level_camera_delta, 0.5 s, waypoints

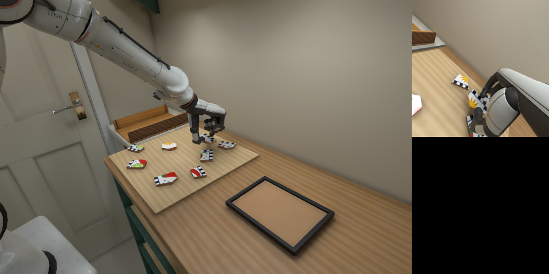R -36 400 799, 3 100 3, 69 -4 73, 18, tips 24 39 155, 24 92 157, 9 64 89, -15 61 80, -31 59 72. Base. Camera 455, -5 44 90, 99 11 0

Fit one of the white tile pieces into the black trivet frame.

R551499413499442500485t500504499i501496498m500499500r500500500l501499501 B500500500
